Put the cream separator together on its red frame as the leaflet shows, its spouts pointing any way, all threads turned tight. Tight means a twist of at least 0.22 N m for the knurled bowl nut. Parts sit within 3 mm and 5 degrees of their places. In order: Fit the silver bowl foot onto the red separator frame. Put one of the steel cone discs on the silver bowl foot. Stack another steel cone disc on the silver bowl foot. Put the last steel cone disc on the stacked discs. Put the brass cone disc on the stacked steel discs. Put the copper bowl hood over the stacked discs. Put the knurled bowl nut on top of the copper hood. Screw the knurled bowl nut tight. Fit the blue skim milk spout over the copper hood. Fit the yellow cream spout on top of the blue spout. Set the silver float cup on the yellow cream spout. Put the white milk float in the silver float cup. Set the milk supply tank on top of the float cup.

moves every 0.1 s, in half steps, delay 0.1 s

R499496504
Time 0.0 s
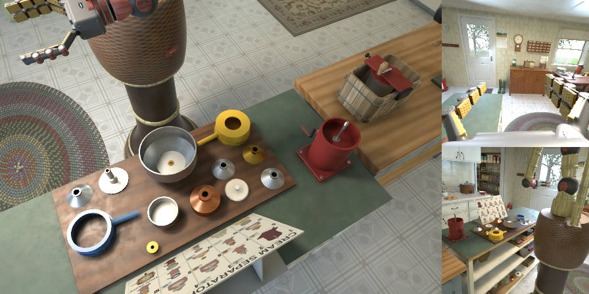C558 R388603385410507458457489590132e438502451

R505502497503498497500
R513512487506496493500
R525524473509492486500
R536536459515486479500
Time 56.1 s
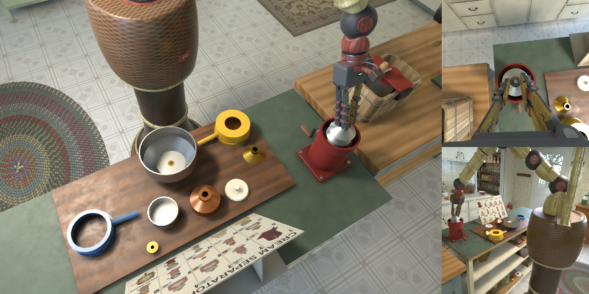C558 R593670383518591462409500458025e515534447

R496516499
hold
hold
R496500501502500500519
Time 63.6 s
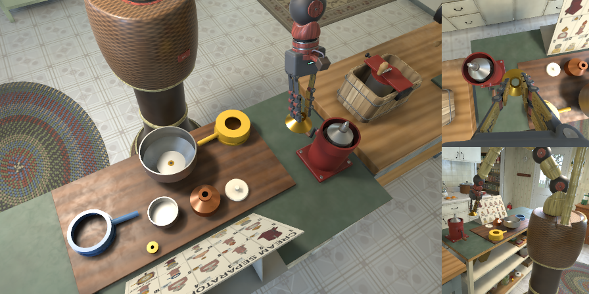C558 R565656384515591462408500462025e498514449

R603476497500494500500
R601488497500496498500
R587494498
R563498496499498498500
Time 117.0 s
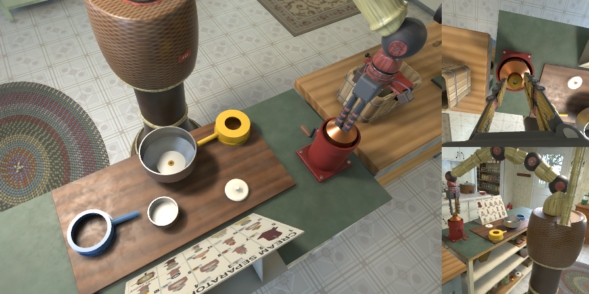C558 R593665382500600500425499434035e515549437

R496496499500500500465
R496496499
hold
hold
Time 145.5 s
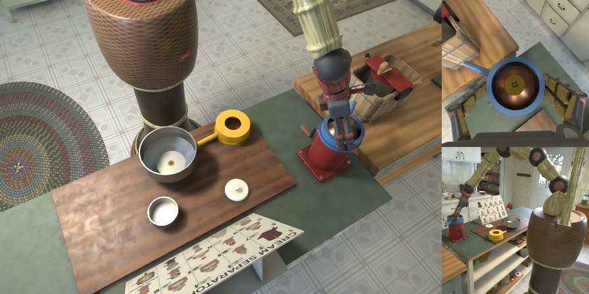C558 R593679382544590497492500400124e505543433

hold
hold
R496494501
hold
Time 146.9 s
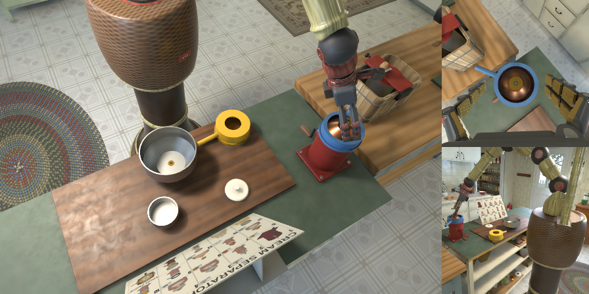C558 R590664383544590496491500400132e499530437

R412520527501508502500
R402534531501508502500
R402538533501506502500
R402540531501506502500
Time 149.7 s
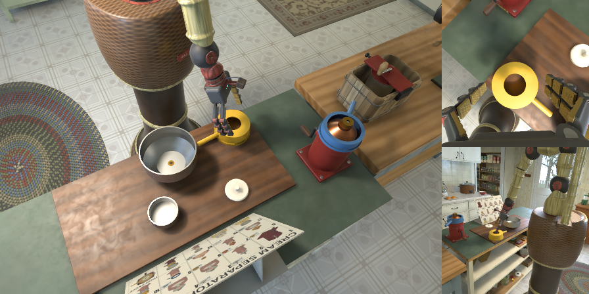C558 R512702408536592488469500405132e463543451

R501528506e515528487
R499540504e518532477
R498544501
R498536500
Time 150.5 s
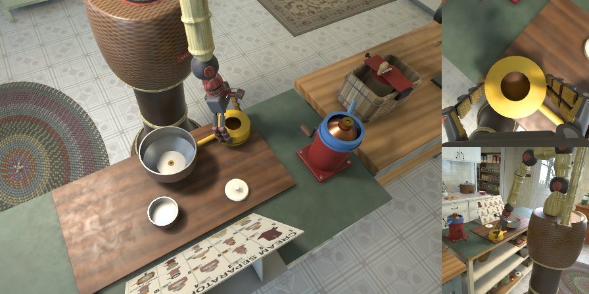C558 R512715408536592488469500405132e465554448

hold
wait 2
R500498502500500500460
R498498501500500500460
R498496501500500500460
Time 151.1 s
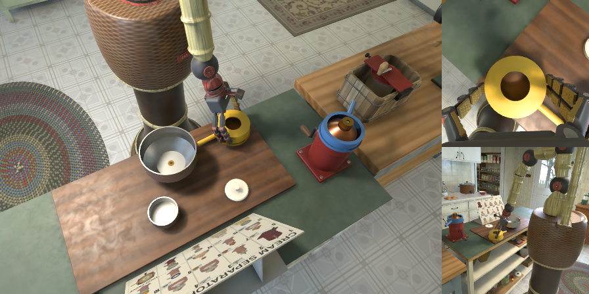C558 R512715408536593488469500405132e465554448

hold
R500498502500500500460
R498498501500500500490
R498498501500500500490
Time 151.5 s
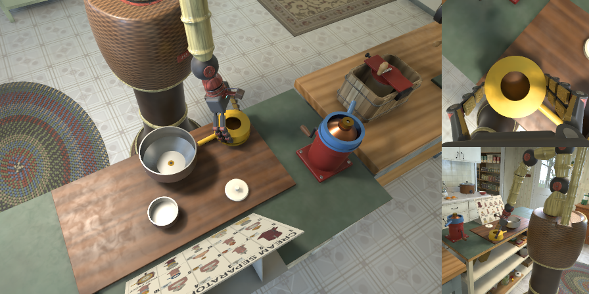C558 R512714408536593488469500405123e465553448

R498498501500500500490
R500486502
R500466500
R505436497
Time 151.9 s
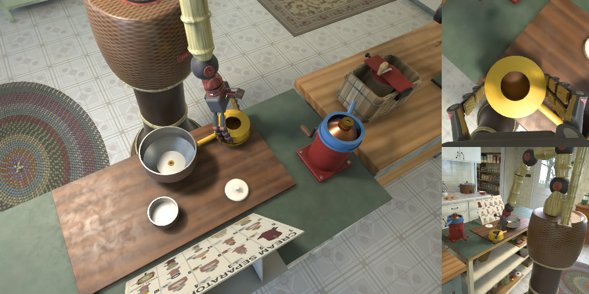C558 R513711408536592488469500405122e465551448

R511410496500498500500
R522396493500496500500
R535396490502494500500
R546400486502494500500
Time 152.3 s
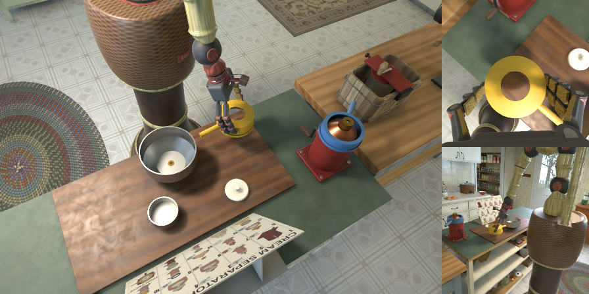C558 R517691407537592488471499404122e467532449

R558406481502492500500
R567412479502490500500
R573418476500490500500
R578424475500490500500
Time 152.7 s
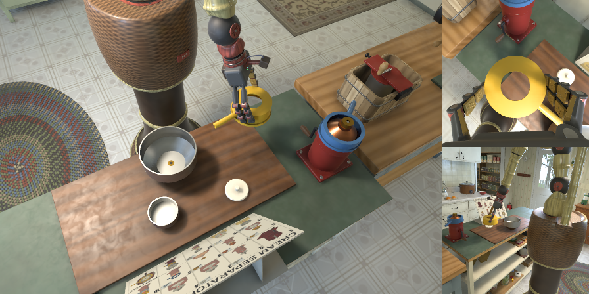C558 R529674403536593491476500403122e475515445

R582430474500490498500
R586438473500490498500
R591442470500490498500
R596450469500490498500
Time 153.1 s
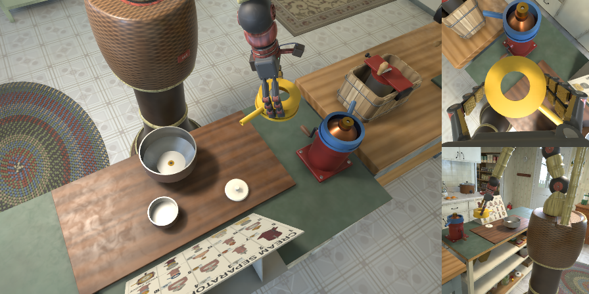C558 R548660397537593494483500401122e482509444

R598460466499492498500
R600474466499494498500
R602486466499494498500
R600498466
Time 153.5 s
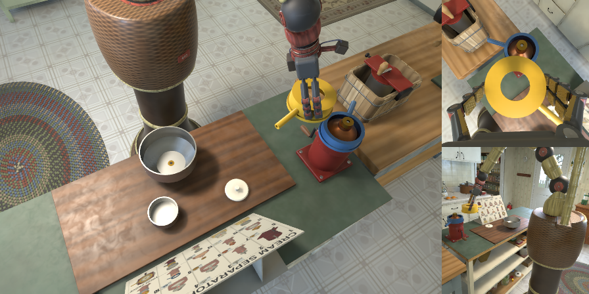C558 R573654389537593497490500401122e492515441

R598508466499498498500
R583512472
R560510479
R533504489
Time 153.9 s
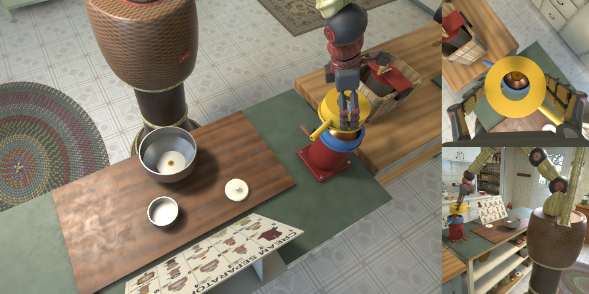C558 R591657383537593497491500400122e502527437

R509498496
hold
hold
hold
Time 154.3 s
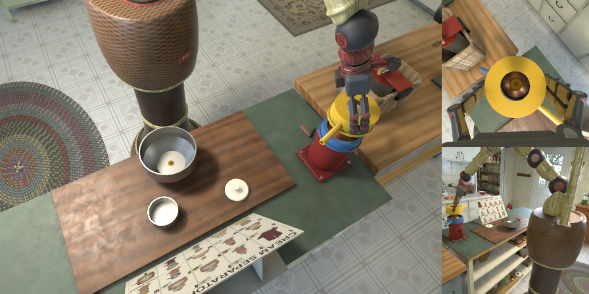C558 R593657382538593496491500400122e503528437

hold
hold
R499496498
hold
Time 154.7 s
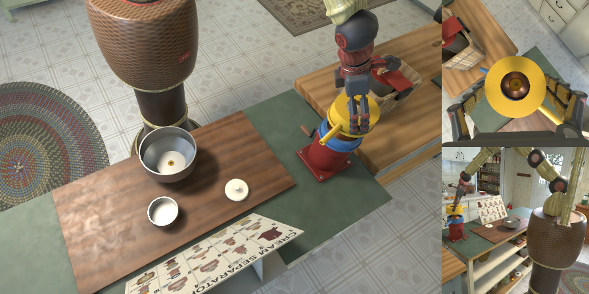C558 R594658382538593496491500400122e503528437

hold
hold
R494514501
R494536501
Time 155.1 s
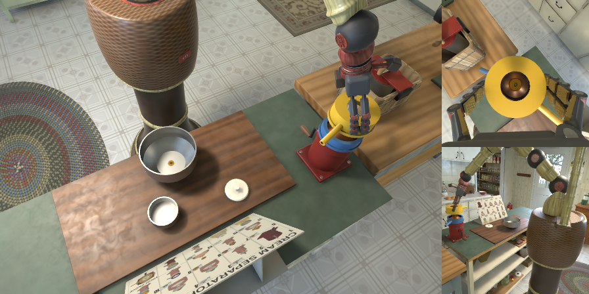C558 R594660382538593496491500400122e504529437

R494548501
R496544499
R496532499
R494520501
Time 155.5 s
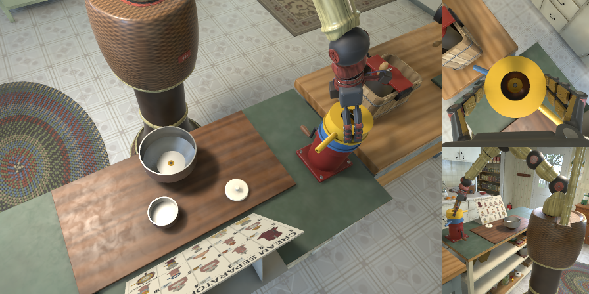C558 R594669381538593497491500400122e506535434

hold
R496500501
hold
hold
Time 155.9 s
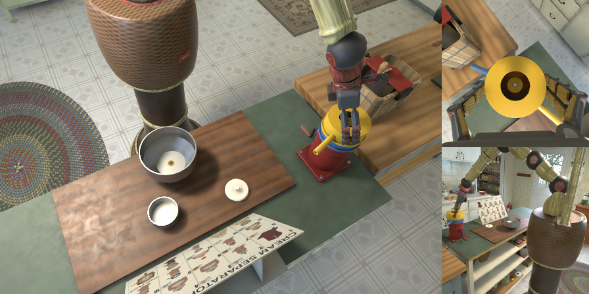C558 R593670381538593497491500400122e506536434

R498500500500500500510
hold
R496500501
hold
hold
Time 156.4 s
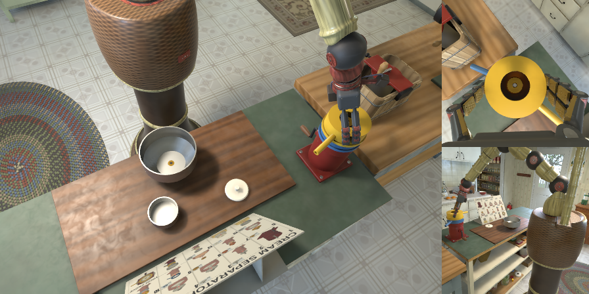C558 R593671381538593497491500400128e507536434

hold
hold
hold
hold
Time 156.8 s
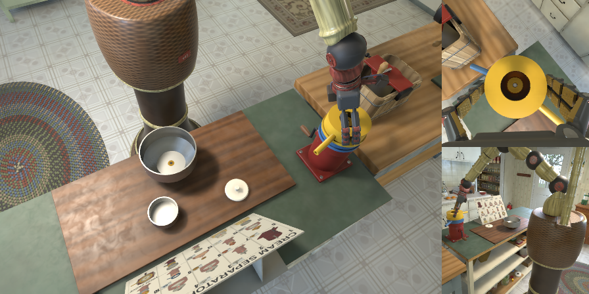C558 R593670382538593497491500400132e507536434

hold
R498484500
R498464500
R486446497500502500500
R467438490500506500500
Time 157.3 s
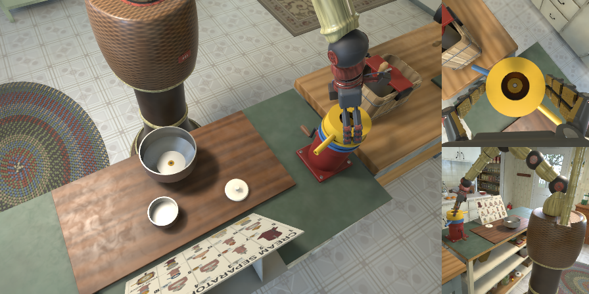C558 R594666381538593496491500400132e504532435

R443448479500510500500
R417474468500514500500
R400502462500518498500
R397518459500520498500
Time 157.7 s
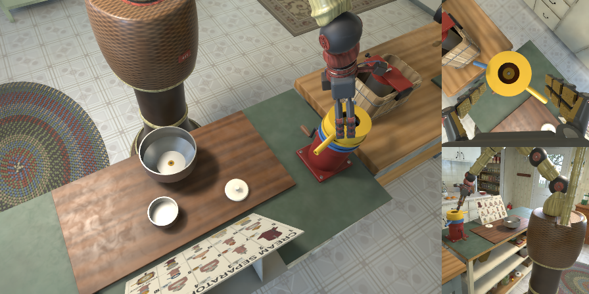C558 R577658375538592492480500402132e495523434

R396526461500520500500
R400528462500518500500
R400528464498518500500e469504466
R398528464498520500500e471506466
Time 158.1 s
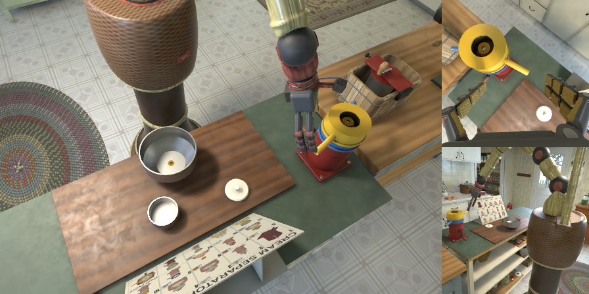C558 R555665366537592486466500406132e486522429

R398528464498520500500e469510466
R397532466500520502500
R398528464500520502500
R398528464498520500500
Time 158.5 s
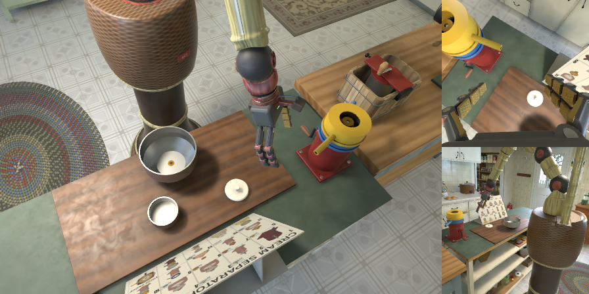C558 R536671358535592481453500412132e477523422

R399528466498520500500
R399528466498518500500
R401528467498518500500
R399530466500520500500
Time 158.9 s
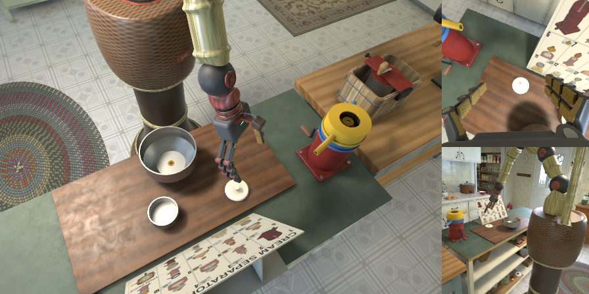C558 R513678349533591476441500419132e465527417

R401528467498520501500
R401530467498520501500
R401528467498520500500
R401526465498520500500
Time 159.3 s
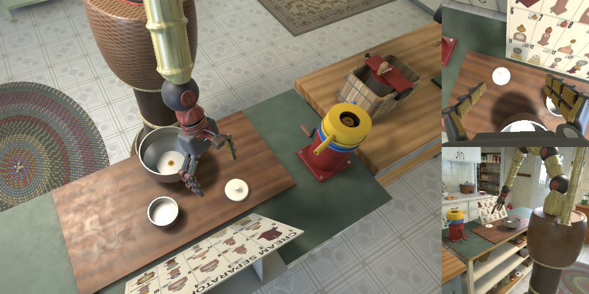C558 R489686340530591470428500430132e454533413

R401528467498520501500
R401528467500520502500
R405530467498520500500
R409536466498518500500
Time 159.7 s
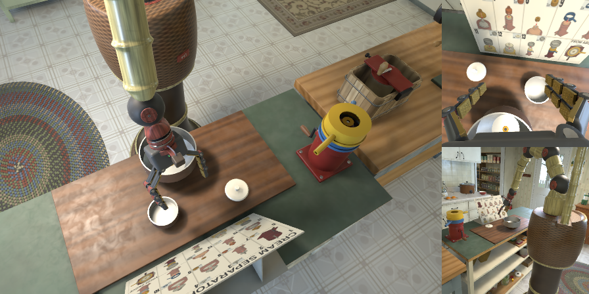C558 R467693331525591466419501441132e443540408

R427542477498514501500
R458540488498508501500
R484530498500504502500
hold
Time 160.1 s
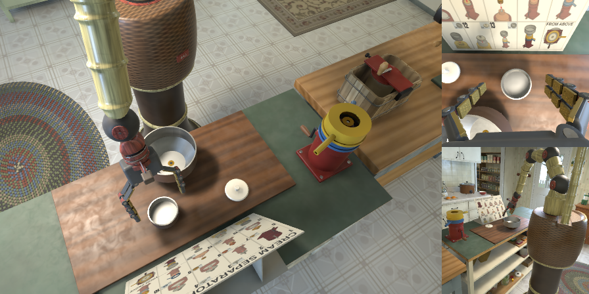C558 R456701327523590464415501447132e437549405

R501498504
hold
hold
hold
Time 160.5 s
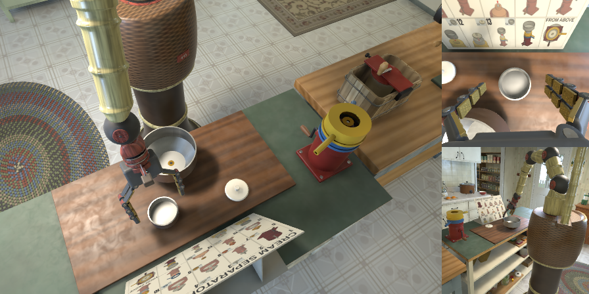C558 R456702327522591464415500447132e437549405

hold
R501496506
hold
R501496506
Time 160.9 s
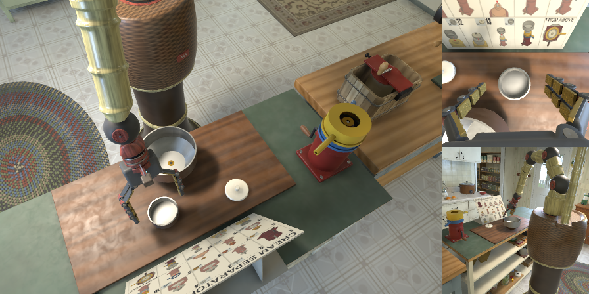C558 R456702327522591464415500447132e437549405

hold
hold
R501510504498500500474
R503524505
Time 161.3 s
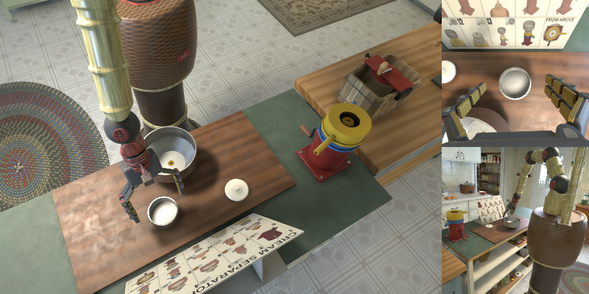C558 R456704328522590464415500447132e437550405

R503536505
R501538502
R500534502
R500522502
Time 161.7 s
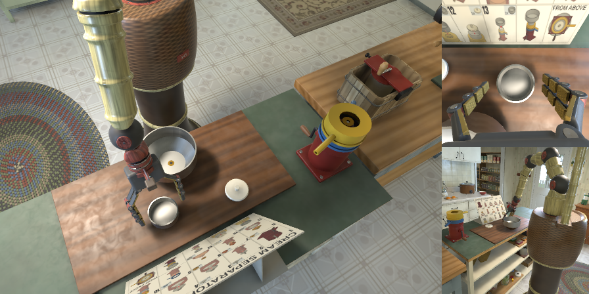C558 R457712327522590464415500447110e438558404

R499510504
hold
hold
hold
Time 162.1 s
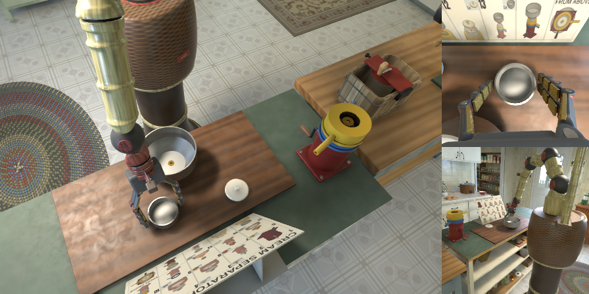C558 R457713328522590463415500447106e438560404

R499496504500500500460
R499496504500500500460
R499496504500500500460
hold
R501496504500500500460
